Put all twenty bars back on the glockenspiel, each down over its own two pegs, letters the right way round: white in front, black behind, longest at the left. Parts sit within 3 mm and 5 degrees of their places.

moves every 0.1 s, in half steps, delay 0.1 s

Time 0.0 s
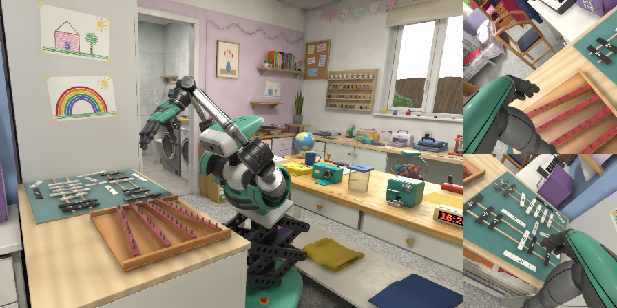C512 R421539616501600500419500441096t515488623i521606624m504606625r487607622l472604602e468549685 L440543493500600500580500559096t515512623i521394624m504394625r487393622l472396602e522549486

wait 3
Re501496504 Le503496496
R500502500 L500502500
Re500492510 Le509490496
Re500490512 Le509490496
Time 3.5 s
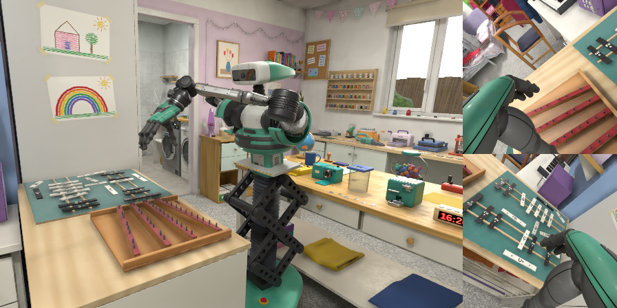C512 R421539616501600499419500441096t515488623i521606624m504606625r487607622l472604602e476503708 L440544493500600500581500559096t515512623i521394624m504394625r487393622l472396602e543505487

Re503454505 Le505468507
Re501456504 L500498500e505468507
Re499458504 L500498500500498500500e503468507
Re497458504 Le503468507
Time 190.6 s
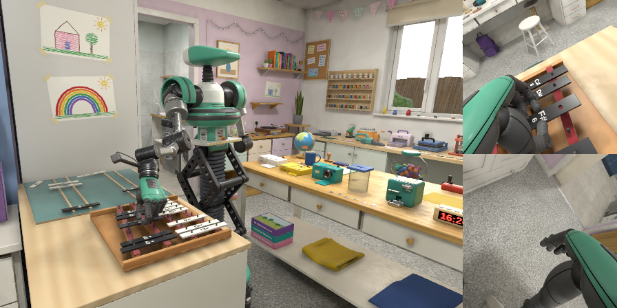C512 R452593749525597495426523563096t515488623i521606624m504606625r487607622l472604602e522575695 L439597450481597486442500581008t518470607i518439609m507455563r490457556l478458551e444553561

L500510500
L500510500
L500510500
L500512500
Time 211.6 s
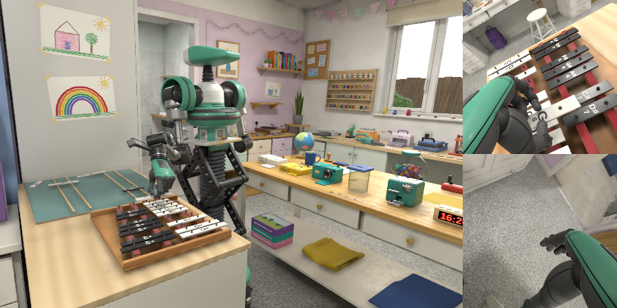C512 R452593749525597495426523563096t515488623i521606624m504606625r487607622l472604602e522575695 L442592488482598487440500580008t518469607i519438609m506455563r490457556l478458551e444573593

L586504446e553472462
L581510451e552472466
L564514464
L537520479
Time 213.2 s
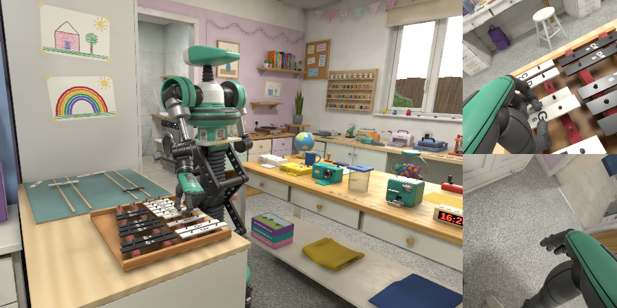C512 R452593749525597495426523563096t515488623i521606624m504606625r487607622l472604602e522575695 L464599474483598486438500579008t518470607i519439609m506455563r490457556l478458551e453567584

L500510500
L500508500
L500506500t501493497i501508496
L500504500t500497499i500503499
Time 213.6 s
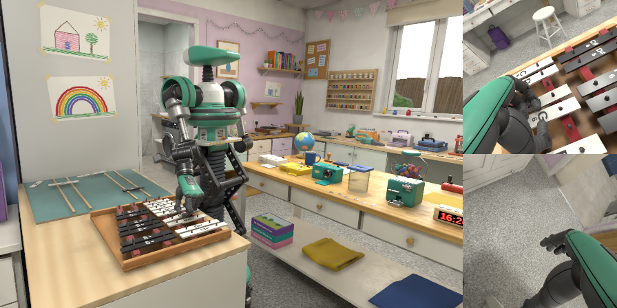C512 R452593749525597495426523563096t515488623i521606624m504606625r487607622l472604602e522575695 L464601474483598486438500579008t518470607i519439609m506455563r490457556l478458551e453567584

Lt500501500i500499500
Lt500502500
Lt500503501i500497500
Lt499505500i499494500m500501503r500502502l500501502
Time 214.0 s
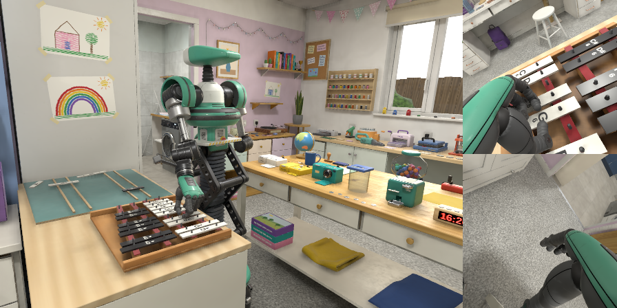C512 R452593749525597495426523563096t515488623i521606624m504606625r487607622l472604602e522575695 L464601474483598486438500579010t518471607i519437609m506455563r490457556l478458551e453567584

Lt500503499i499495499m500502507r500501504l500501503
Lt500501499m500502507r500503504l501502506
Lm500500507r500501505l500500504
Lm500500505r500500504l500500502
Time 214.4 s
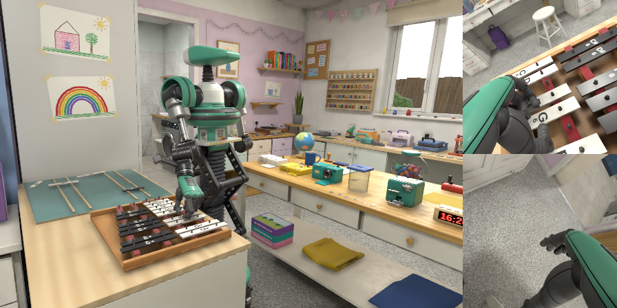C512 R452593749525597495426523563096t515488623i521606624m504606625r487607622l472604602e522575695 L464601474483598486438500579014t517474607i518432608m506457570r490459560l478460555e453567584

Lr500500504l500500502
Lr500500502
Lr500500502
L500498500t499501500i499499500r500500502l501500501
L500486500502500500500
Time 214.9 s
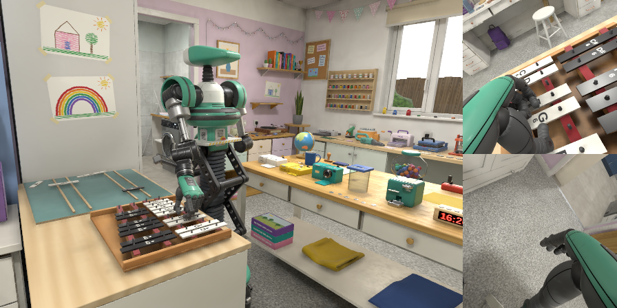C512 R452593749525597495426523563096t515488623i521606624m504606625r487607622l472604602e522575695 L464601474483598486438500579014t518474607i518432608m506457574r490459565l478460558e453567584

L495472503l500500501
L475460513500508500500l500501501
L452454527500516500500m500500501
L429464539500524500500
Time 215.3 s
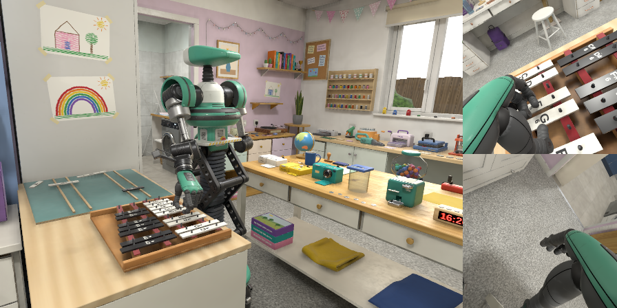C512 R452593749525597495426523563096t515488623i521606624m504606625r487607622l472604602e522575695 L460595475482598487441500581016t517475607i517431608m506457574r490460566l478461559e453567585

L411482545500530500500
L404494550500532500500e482520537
L404500550502534500500e460524537
L402500550502534500500e458520534
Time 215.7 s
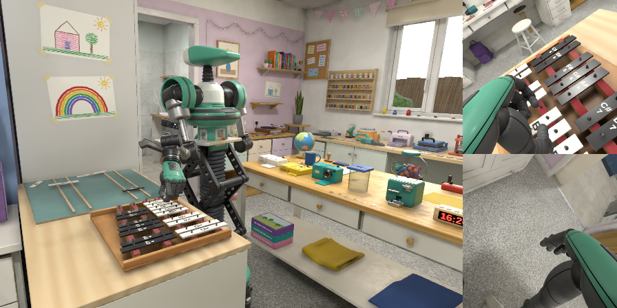C512 R452593749525597495426523563096t515488623i521606624m504606625r487607622l472604602e522575695 L442591485480598491460500591016t517475607i517431608m506457575r490460566l479461559e449572593

L402500550500532500500e456518534
L404500550500532500500e454516534
L404500550502534500500e466512528
L405498548502534500500e475508524
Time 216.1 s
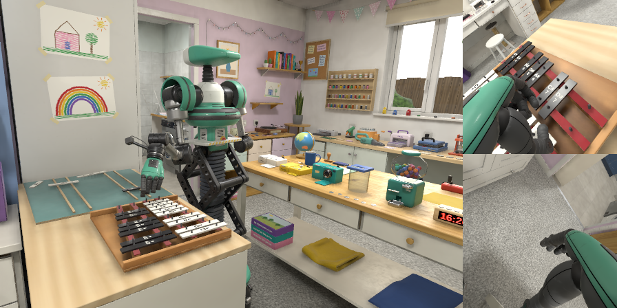C512 R452593749525597495426523563096t515488623i521606624m504606625r487607622l472604602e522575695 L420591496479598496483500599016t517475607i517431608m506457575r490460566l479461559e440575600

L405500548500532502500e458508526
L405500548500532502500e456508526
L402498550500532500500
L402498550500532500500
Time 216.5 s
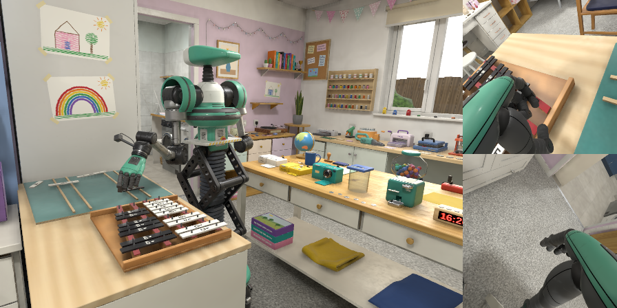C512 R452593749525597495426523563096t515488623i521606624m504606625r487607622l472604602e522575695 L399591507479598501507500600016t517475607i517431608m506457575r490460566l479461559e433577606

L405498548502532500500
L405498548502532500500
L403498548500532502500
L403500548500532502500
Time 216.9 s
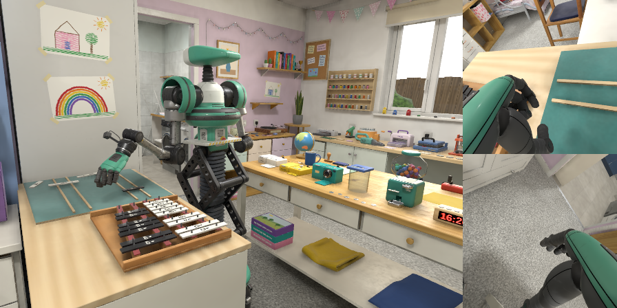C512 R452593749525597495426523563096t515488623i521606624m504606625r487607622l472604602e522575695 L378591518480598507531499595016t517475607i517431608m506457575r490460566l479461559e429577607

L402500550500532500500
L402498550500532500500
L403498548500532502500
L405498548500532502500
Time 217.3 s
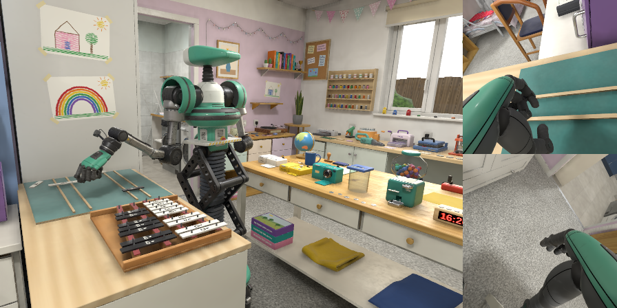C512 R452593749525597495426523563096t515488623i521606624m504606625r487607622l472604602e522575695 L357591529482598511553500585016t517475607i517431608m506457575r490460566l479461559e424576605

L402498550500534500500e474492476
L402498550502532500500e471490474
L403498548502532502500
L402498550500532502500
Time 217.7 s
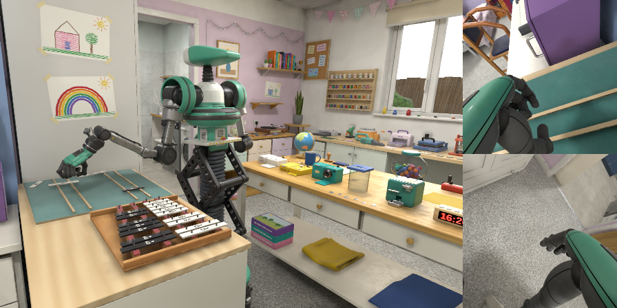C512 R452593749525597495426523563096t515488623i521606624m504606625r487607622l472604602e522575695 L336591540486598516572499570016t517475607i517431608m506457575r490460566l479461559e417574600

L402498550500532502500
L402498550500532500500
L402498550500532502500
L403498548500532502500
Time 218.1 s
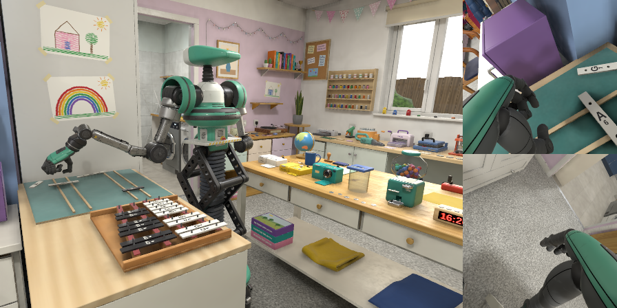C512 R452593749525597495426523563096t515488623i521606624m504606625r487607622l472604602e522575695 L318591549490598519585499553016t517475607i517431608m506457575r490460566l479461559e409571597

L403498548500532502500
L403504548500530502500
L407514549500530502500
L421534539502524502500
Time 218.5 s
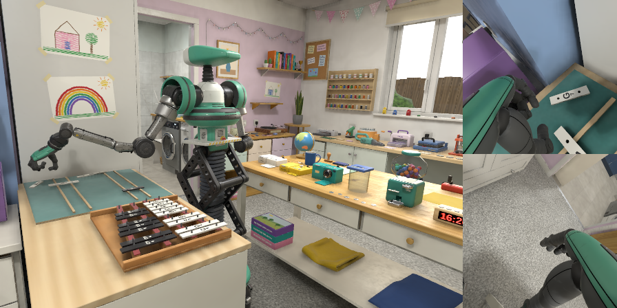C512 R452593749525597495426523563096t515488623i521606624m504606625r487607622l472604602e522575695 L295592561495598520596499528016t517475607i517431608m506457575r490460566l479461559e392561592

L442550527502518502500
L468546516500510502500
L487532505
L498518502
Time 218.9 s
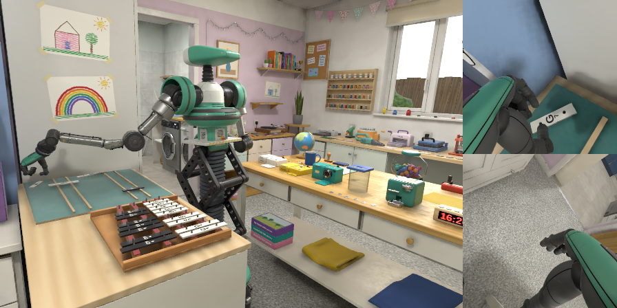C512 R452593749525597495426523563096t515488623i521606624m504606625r487607622l472604602e522575695 L284600566498598521599499517016t517475607i517431608m506457575r490460566l479461559e386557591

hold
hold
hold
hold
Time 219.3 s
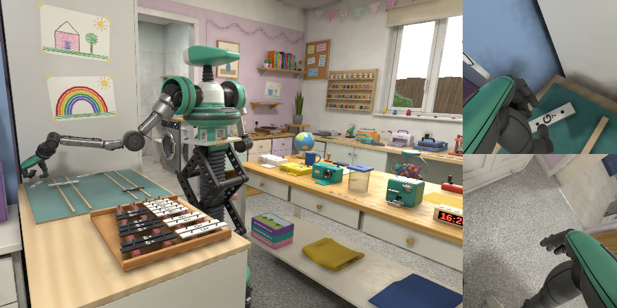C512 R452593749525597495426523563096t515488623i521606624m504606625r487607622l472604602e522575695 L284602567497598521599500517016t517475607i517431608m506457575r490460566l479461559e387557591

L500500500
L500504502
L497510505
L496522511500502500500
L493532515
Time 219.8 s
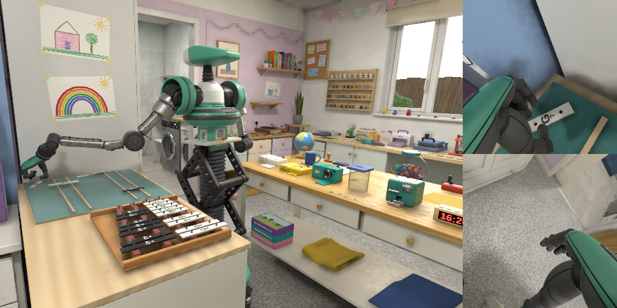C512 R452593749525597495426523563096t515488623i521606624m504606625r487607622l472604602e522575695 L284605568497598521599500516016t517475607i517431608m506457575r490460566l479461559e386557592

L493532513500502500500
L497524505
L500516502
hold
